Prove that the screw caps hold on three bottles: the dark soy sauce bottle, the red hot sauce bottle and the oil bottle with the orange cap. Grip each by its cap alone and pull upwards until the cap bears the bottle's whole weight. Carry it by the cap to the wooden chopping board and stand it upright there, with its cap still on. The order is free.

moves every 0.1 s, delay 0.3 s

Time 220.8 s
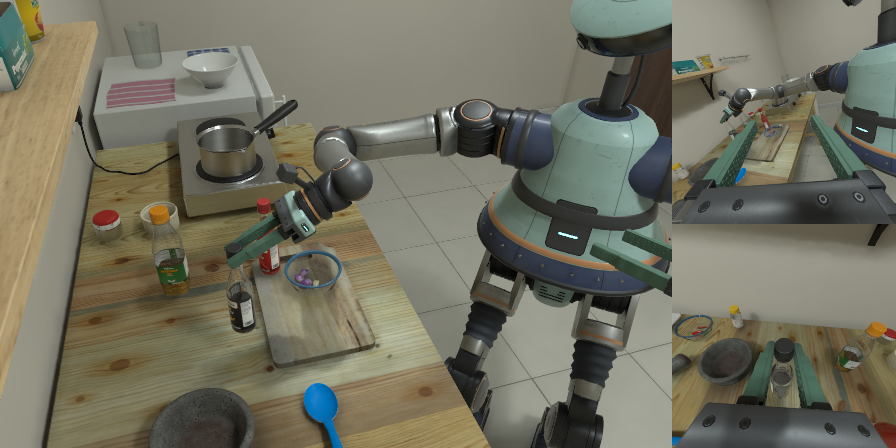C536 R457639419415545474471500596026e496633502 L592613396439507579578521559080e672655381

R518522505e499495503
R508519503
R502513501
R500506500
hold
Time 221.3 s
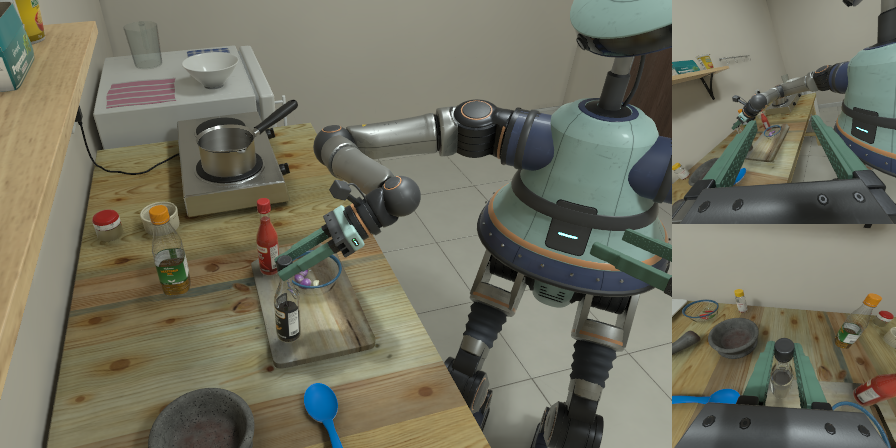C536 R474650422414545475472501596026e496632501 L592613396439507579578521559080e672655381

hold
hold
R500500500
R500501500
R500503500
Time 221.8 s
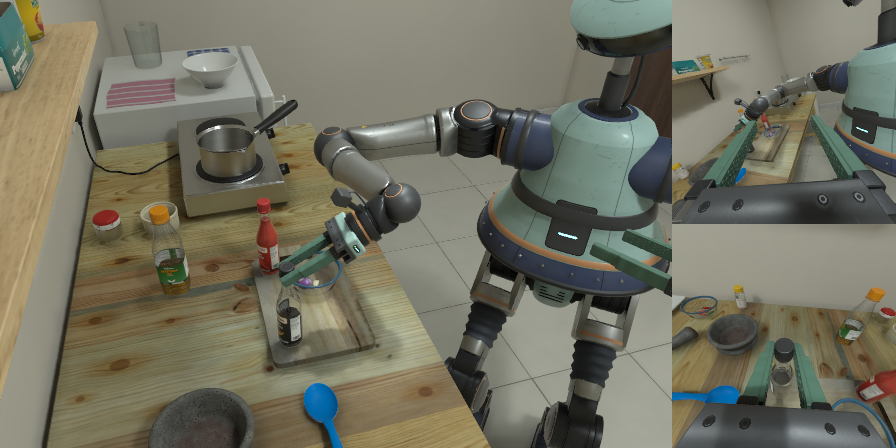C536 R474652422415546475472501596026e496633502 L592613396439507579578521559080e672655381

R500503500
R500503500
R500503500
R500503500
R501503500
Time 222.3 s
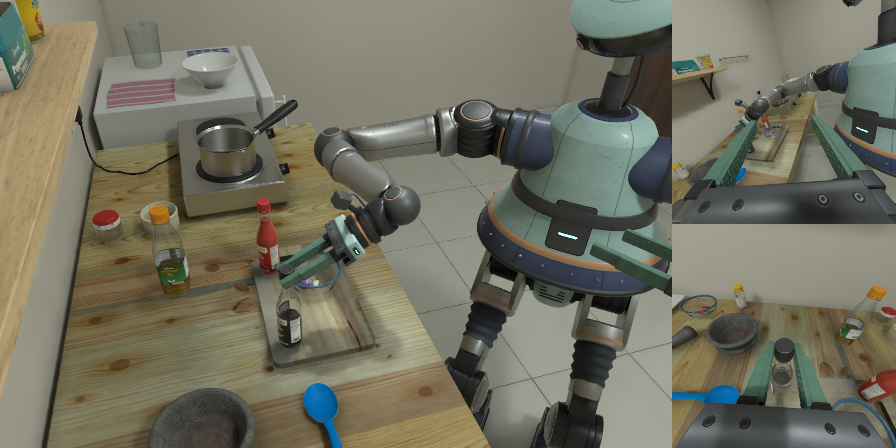C536 R474653422415546475472501596026e497634502 L592613396439507579578521559080e672655381

R501503500
R500503500
R500504500
R500500500
hold
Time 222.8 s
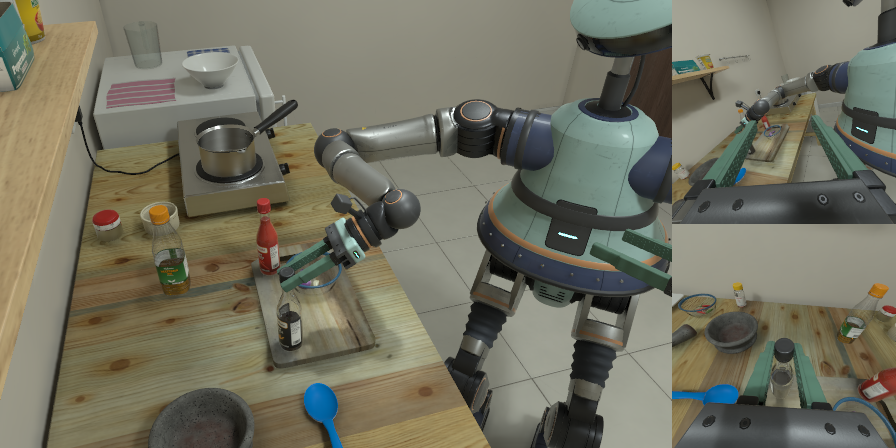C536 R474655422414546475472501596026e497634502 L592613396439507579578521559080e672655381

hold
hold
hold
hold
R500499500500500500540
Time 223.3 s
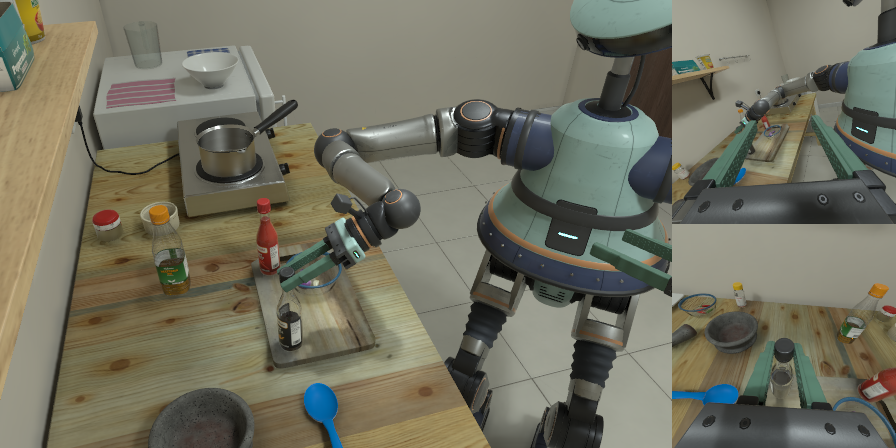C536 R474655422415546475472501596026e497634502 L592613396439507579578521559080e672655381

R500499500500500500540
R500498500500500500540
R500497500500500500536
R498492500
R494487501500501500500
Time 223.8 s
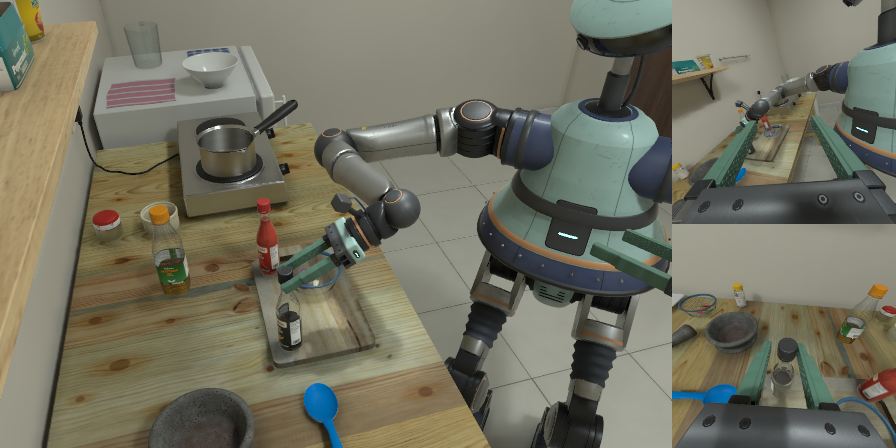C536 R474655422415546475472501596041e497634502 L592613396439507579578521559080e672655381

R483481506501504499500
R470478512501507497500
R461480520501511495500
R457483526501514494500
R456487530500515494500
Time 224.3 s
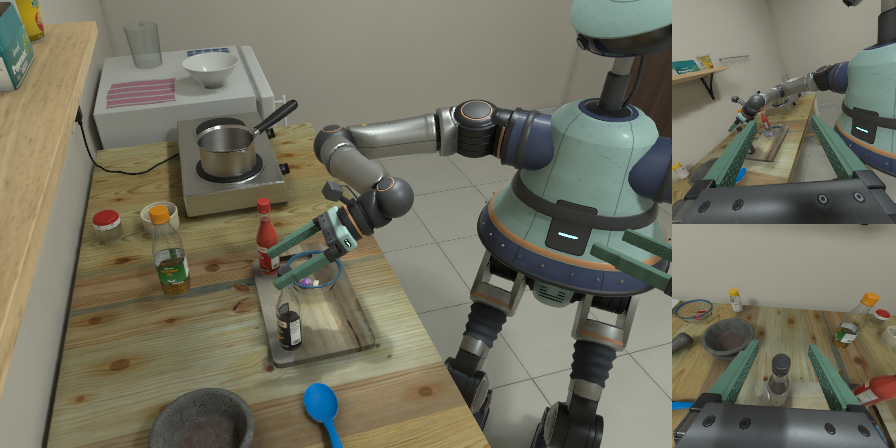C536 R469648423414547479476500597072e496632502 L592613396439507579578521559080e672655381

R457491532500515494500
R458494534500515494500
R459496536500515494500
R460498537499515495500
R461500537499515495500
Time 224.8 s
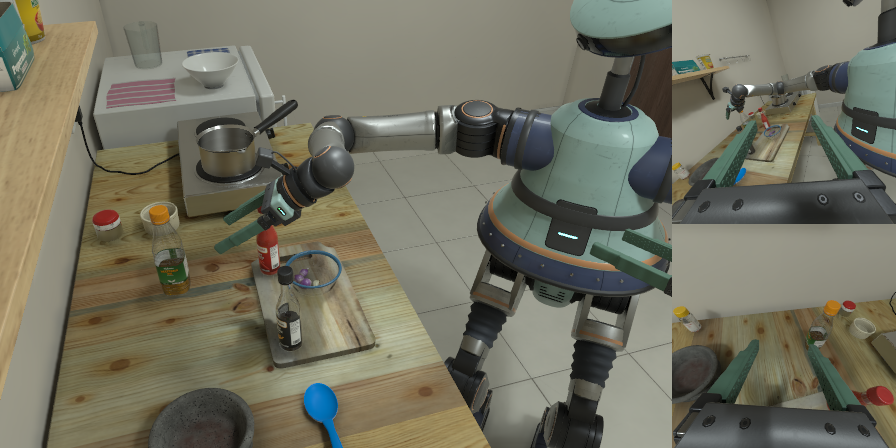C536 R445640439417556502503500600072e496628505 L592613396439507579578521559080e672655381

R463504535499515495500
R467506531499513495500
R476507523499510497500
R485507513499506499500
R493504505
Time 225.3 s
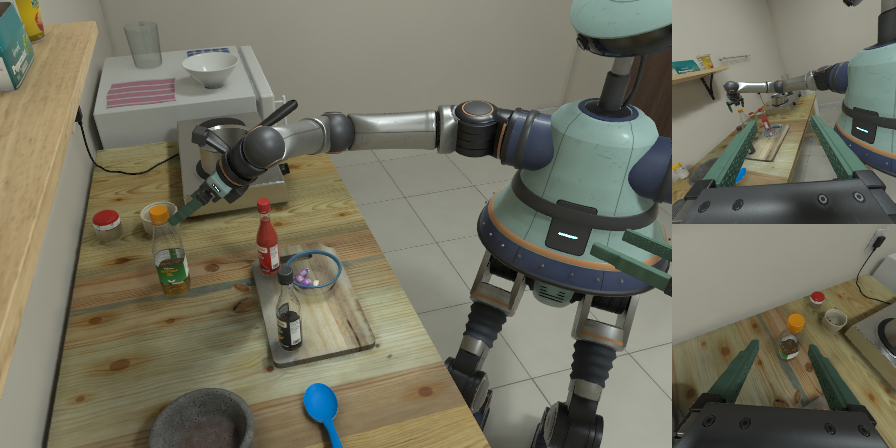C536 R423641458428565524531500595072e496626505 L592613396439507579578521559080e672655381

hold
R500500500500500500500
hold
hold
R495504502500502500500
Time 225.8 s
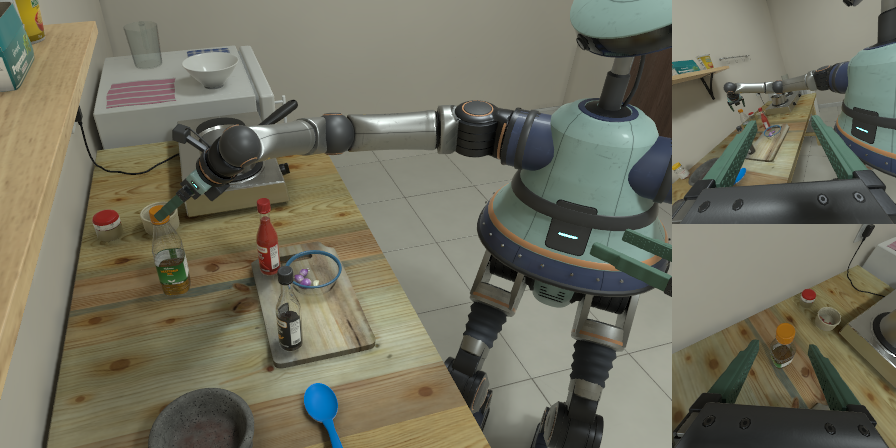C536 R418643463431567528538500592072e496626503 L592613396439507579578521559080e672655381

R488509504501505500500
R482516508501508500500e501498486
R479519510500509501500e501495484
R480518511500507501500e501497485
R485514508500504501460
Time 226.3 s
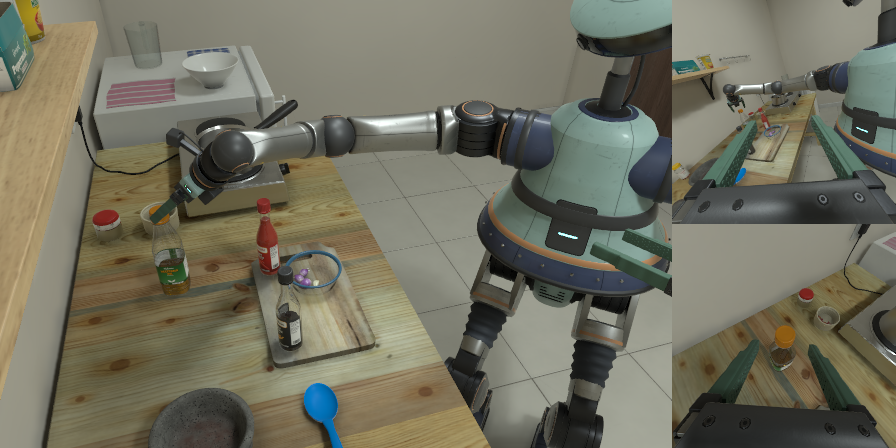C536 R414645465433567532543499590072e496626501 L592613396439507579578521559080e672655381

R490510506500502500460
R494506504500501500460
R498503502500500500460
R500501500500500500460
R500500500500500500460
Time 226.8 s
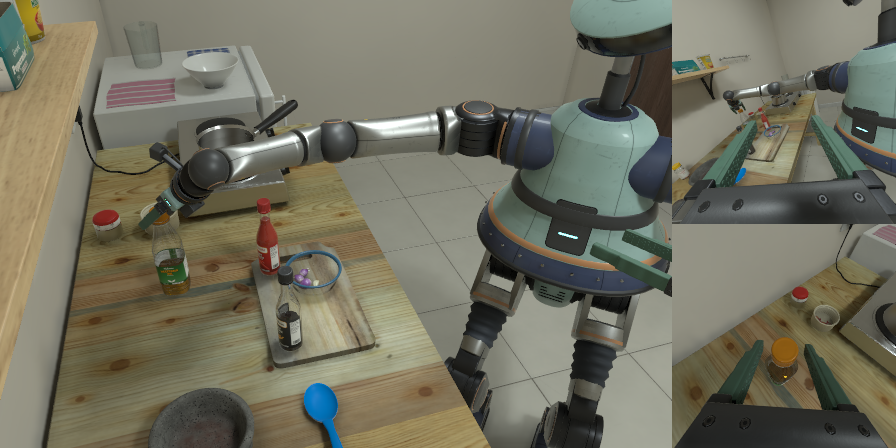C536 R405653470436566539551500586055e497625494 L592613396439507579578521559080e672655381

R500500499500500500490
R500500499500500500490
R500500500500500500490
hold
R500500500
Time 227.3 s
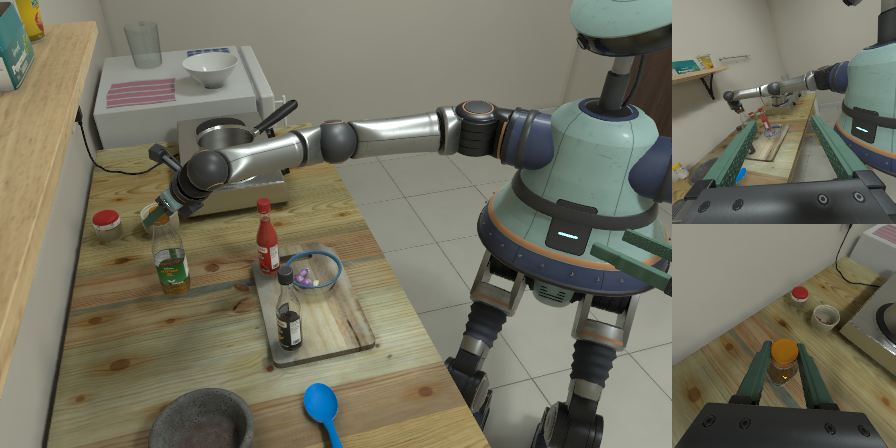C536 R405653470436566539552500586036e497625493 L592613396439507579578521559080e672655381

hold
R500499500
R500494500
R500487500
R500478499
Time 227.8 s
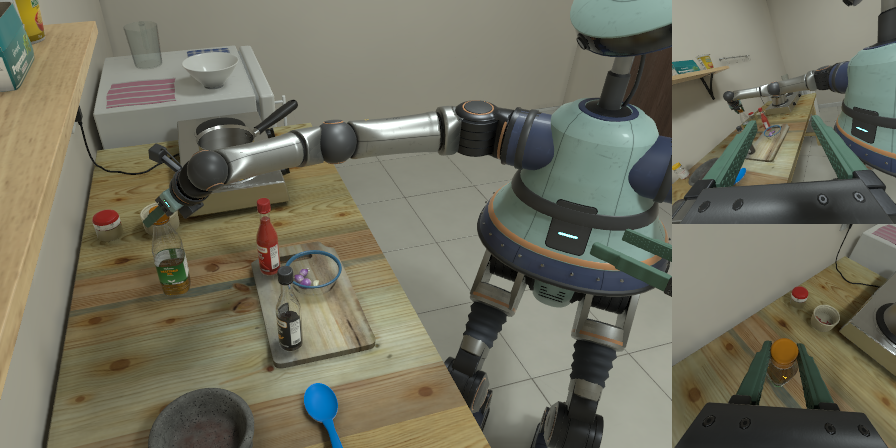C536 R405653470436566539551499586035e497625493 L592613396439507579578521559080e672655381

R500471499e502482495
R500474499e502483497
R500483500500499501500e501489499 Le499502499
R500494500e500497501
R500497501
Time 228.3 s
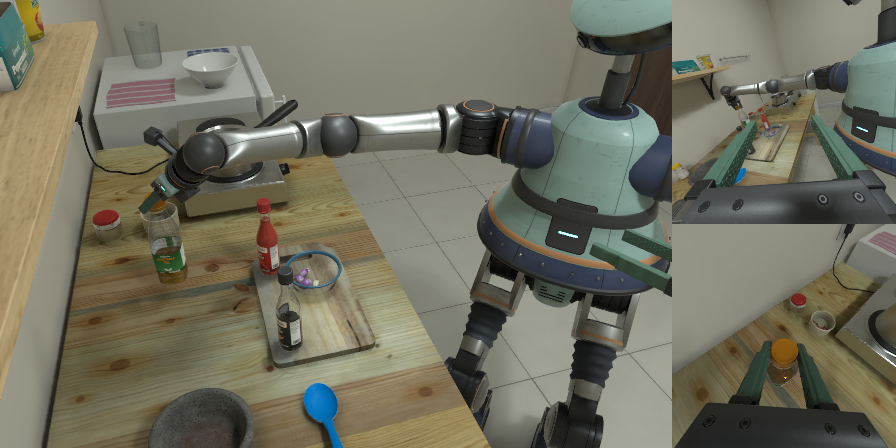C536 R405643470436566539552500586035e497620491 L592613396439507579578521559080e672654381

hold
hold
hold
R500500499
hold
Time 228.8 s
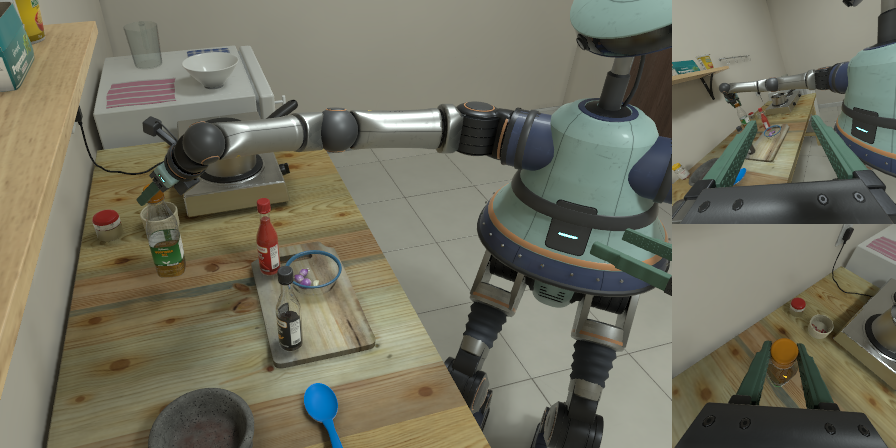C536 R405640470435566538551500586035e497617491 L592613396439507579578521559080e672655381

R504497499500499500500
R510493498500498500500
R520488495500495500500
R532483489500491500500
R542484484500489500500
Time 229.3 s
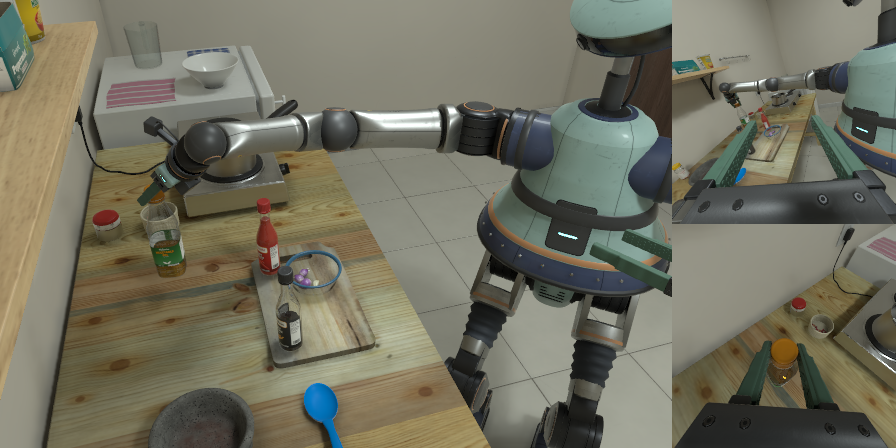C536 R406640469435566538550500587035e497618492 L592613396439507579578521559080e672655381

R546488478500488500500
R545493474500488499500
R545498472500489499500
R545502472500488499500
R545505472500488500500
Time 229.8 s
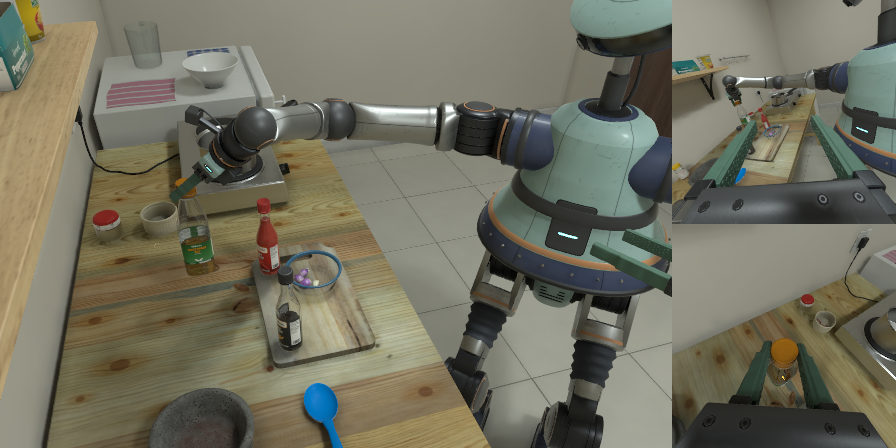C536 R426633461429566525533500594035e496619506 L592613396439507579578521559080e672655381

R545507474500488500500
R547510475500488499500
R544512480500489499500
R541516485500491500500e500502500
R532519492500493500500
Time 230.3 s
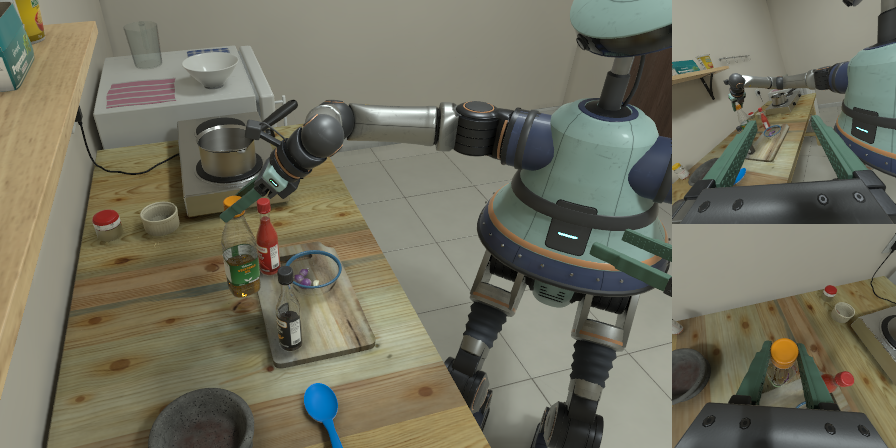C536 R451636446425566508511500599035e496621508 L592613396439507579578521559080e672655381

R521521498
R510520500
R504515500
R501510500
R500507500
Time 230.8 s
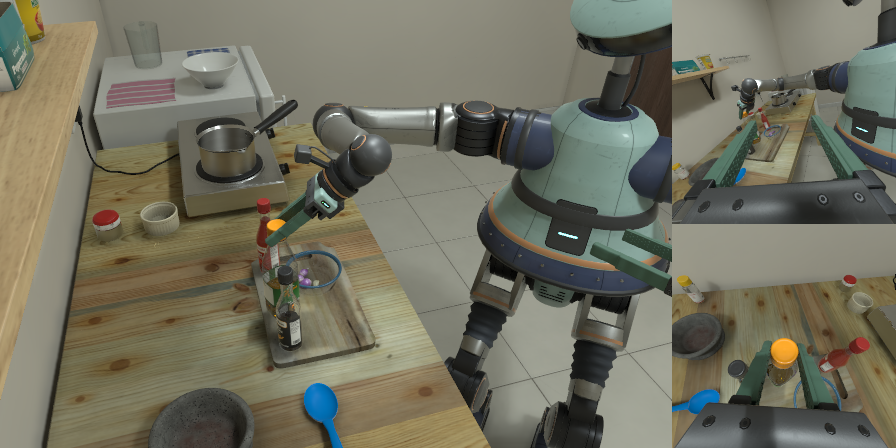C536 R468646441425566499498500600035e496623509 L592613396439507579578521559080e672655381

R500505500
R500503500
hold
hold
hold
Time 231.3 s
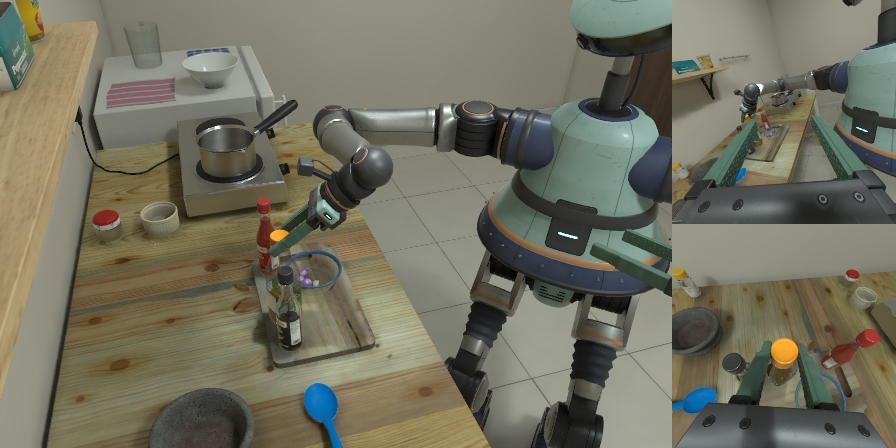C536 R468651441425566499499500600035e496624510 L592613396439507579578521559080e672655381

hold
R500501500
R500503500
R500504500
R500500500
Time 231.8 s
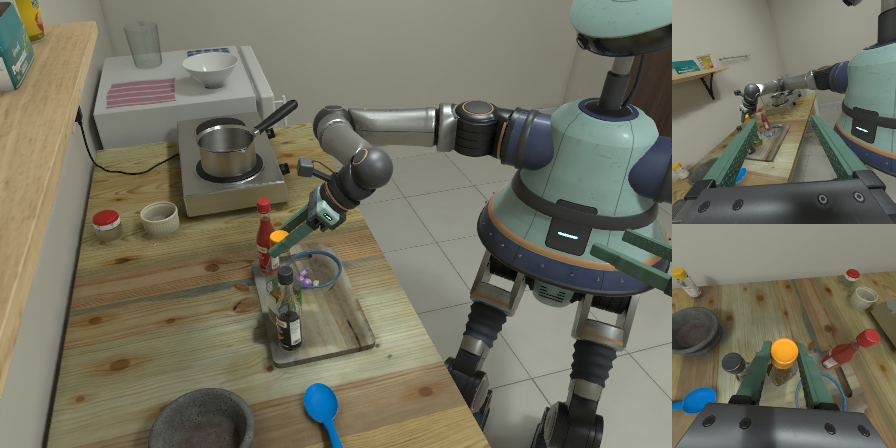C536 R468651441425566499498500600035e496625510 L592613396439507579578521559080e672655381

hold
hold
hold
hold
hold
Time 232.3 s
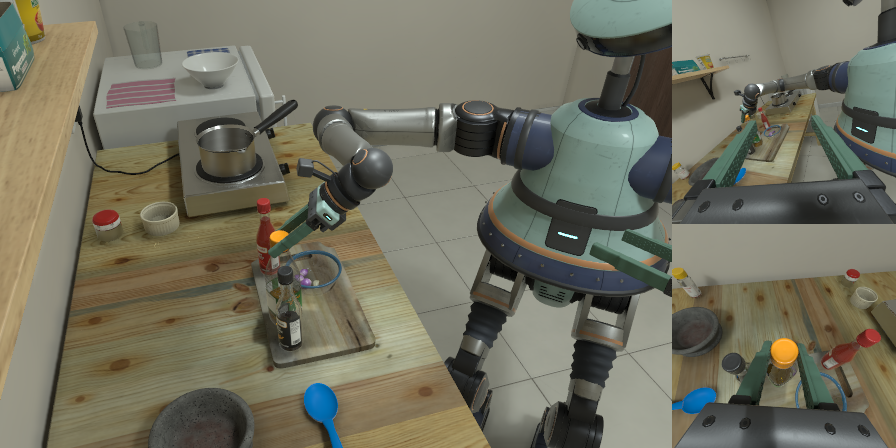C536 R468651441425566499499500600035e496625510 L592613396439507579578521559080e672655381

R500500500500500500532
hold
hold
hold
hold
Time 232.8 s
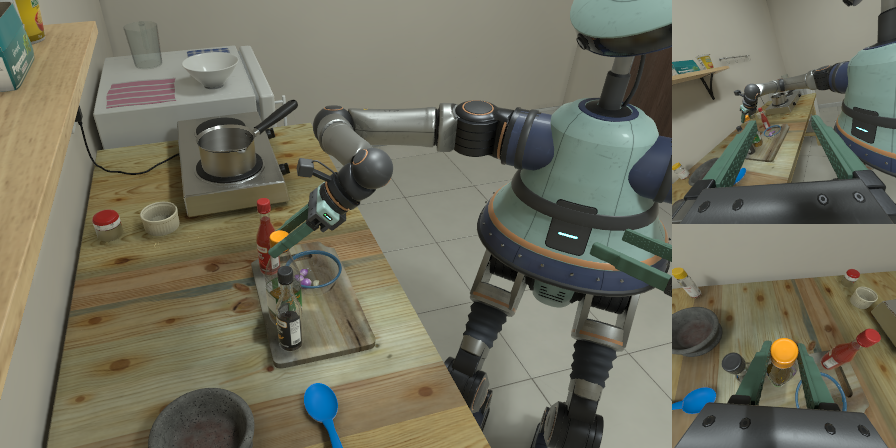C536 R468651441425566499498500600041e496625510 L592613396439507579578521559080e672655381

hold
hold
R500499500
R501493500
R502484500
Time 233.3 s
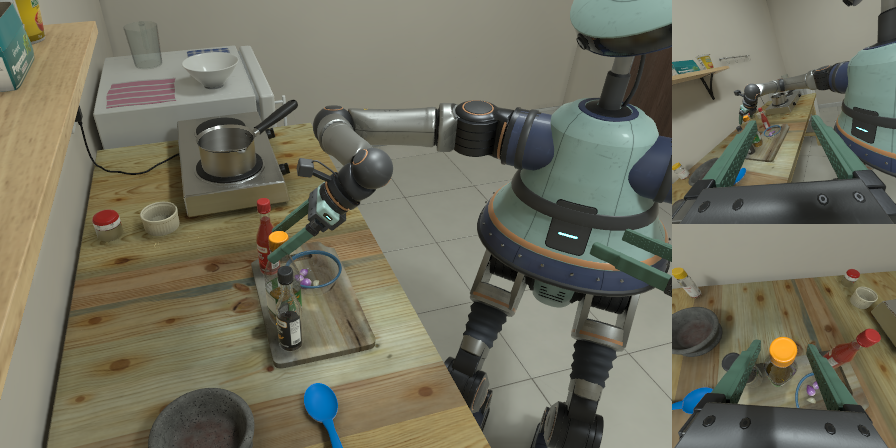C536 R468651441425566499499500600067e496625510 L592613396439507579578521559080e672655381

R506472500500498503500
R511460499500495507500e501485496
R516454498500493510512e501474500
R522457498500493510500e504463500
R525465498499494509500e506461502
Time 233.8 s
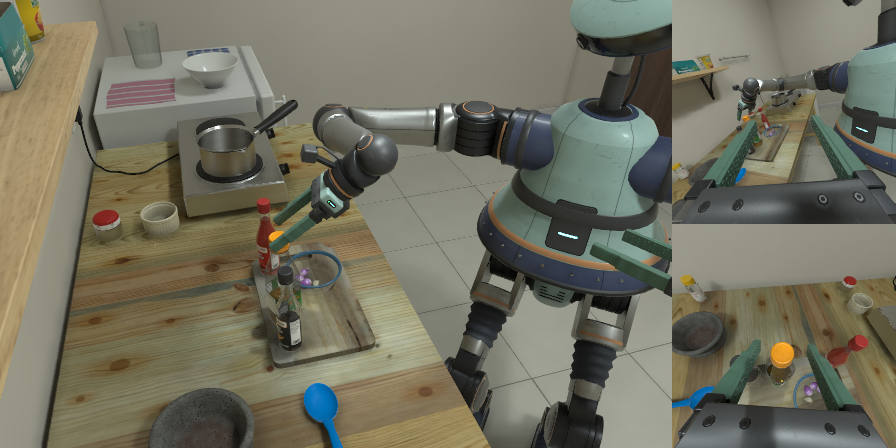C536 R470642441423564497496500600067e496623509 L592613396439507579578521559080e672655381

R521475499499495507500e506471502
R515484499499497505500e505479501
R508493500
hold
hold
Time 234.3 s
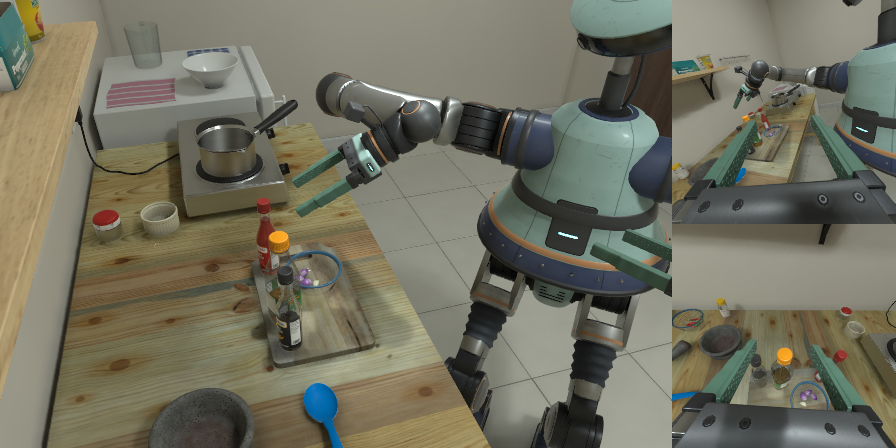C536 R481623440415551487485500599079e498607509 L592613396439507579578521559080e672655381

hold
hold
hold
hold
hold
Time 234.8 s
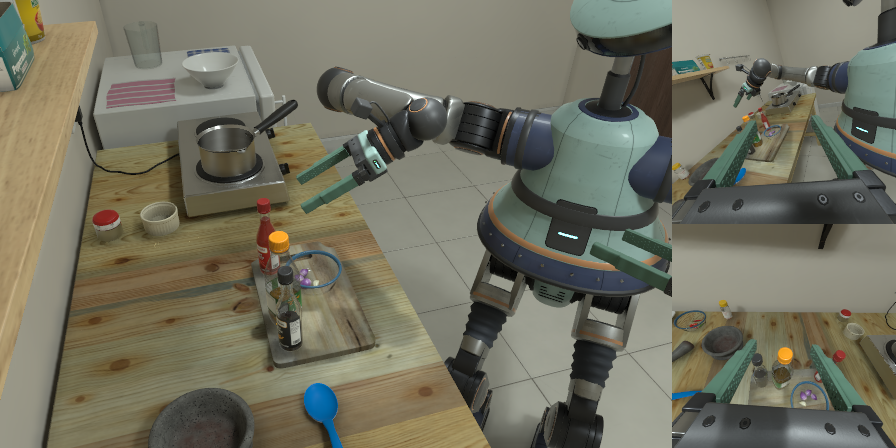C536 R483622440414550487485500599079e499604509 L592613396439507579578521559080e672655381

hold
hold
hold
hold
hold
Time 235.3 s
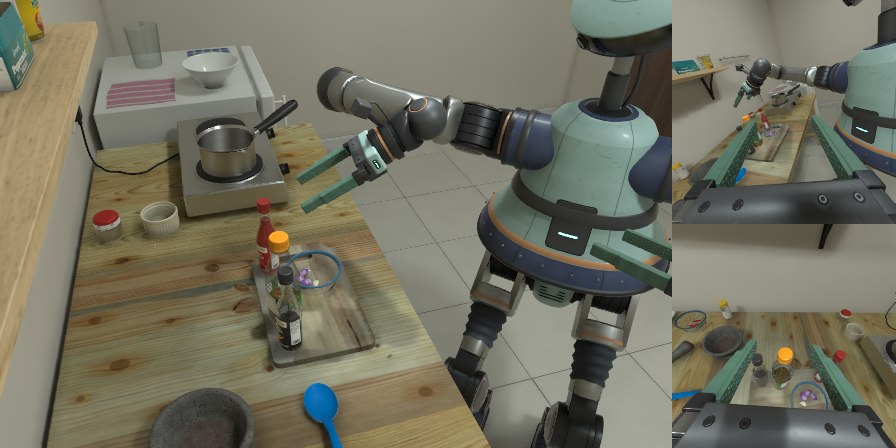C536 R483622440414550487485500599079e499604509 L592613396439507579578521559080e672655381

done
